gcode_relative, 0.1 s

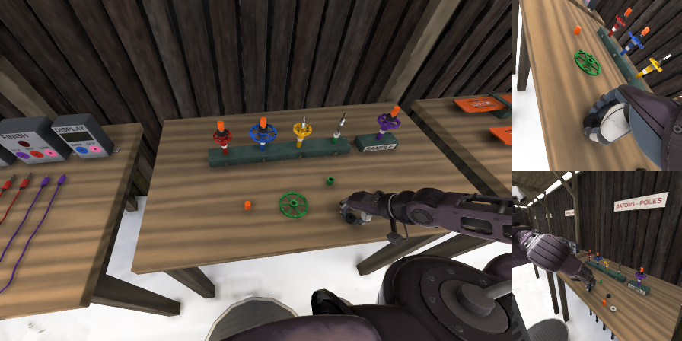R 277 -366 15, 0 0 -100, 91 41 0, 22, tips 13 20 104, 20 54 106, 5 55 105, -9 34 51, -18 33 47. Base. Camera 120 -28 562, 58 -20 -79, -33 -95 0

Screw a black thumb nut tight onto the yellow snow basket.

G91 G1 X9.6 Y1.3 Z10.4 A0.0 B0.0 C1.0 S7.1
M100 (ring) 0.6 -0.1 -1.3
M100 (little) -0.1 0.1 -1.4
